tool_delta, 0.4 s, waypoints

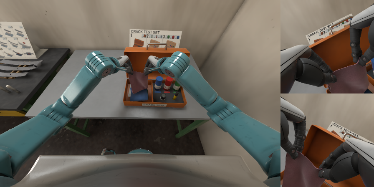R 33 353 401, -35 92 20, -5 -23 97, 0, tips 15 38 125, 22 49 125, 5 48 125. L -51 353 402, 35 92 19, -5 22 -97, 0, tips 18 -40 126, 19 -52 126, 5 -48 126. Base. Head 0 54. Camera 1399, 0 81 58, 100 0 0

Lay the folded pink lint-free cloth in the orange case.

R487426547499500500500t502524491i498485493m500494496 L486574546502500501501t500476490i500514494m500508495 B500500500
